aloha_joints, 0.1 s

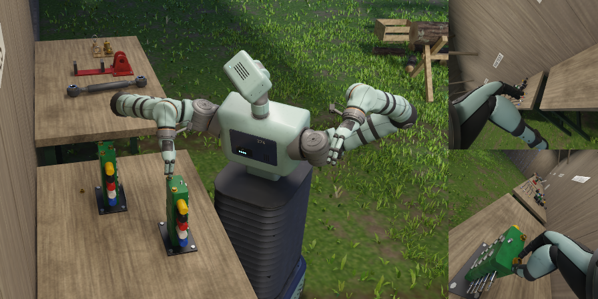R joints 105 75 -55 118 115 -91 68, 515 -130 233, 1 -1 -100, 85 52 0, 6, tips 13 27 104, 13 53 105, 6 38 58. L joints 81 136 -24 118 136 -74 49, 421 363 400, 33 0 -94, -94 0 -33, 81, tips 13 11 103, 20 -88 105, 5 -90 105. Torso joints 120. Base. Camera 1702 627 1157, -78 -37 -51, -45 89 4
[1.412, 2.381, -0.417, 2.055, 2.375, -1.283, 0.862, 1.00, 0.013, 0.011, 0.103, 0.020, -0.088, 0.105, 0.005, -0.090, 0.105, 1.839, 1.302, -0.957, 2.067, 2.007, -1.584, 1.182, 0.08, 0.013, 0.027, 0.104, 0.013, 0.053, 0.105, 0.006, 0.038, 0.058, 0.120, 0.000, 0.000, 0.000]

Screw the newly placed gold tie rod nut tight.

[1.411, 2.381, -0.417, 2.055, 2.375, -1.283, 0.863, 1.00, 0.013, 0.011, 0.103, 0.020, -0.089, 0.104, 0.005, -0.090, 0.105, 1.840, 1.302, -0.957, 2.066, 2.007, -1.584, 1.182, 0.09, 0.005, 0.027, 0.104, 0.020, 0.053, 0.105, 0.006, 0.038, 0.057, 0.120, 0.000, 0.000, 0.000]
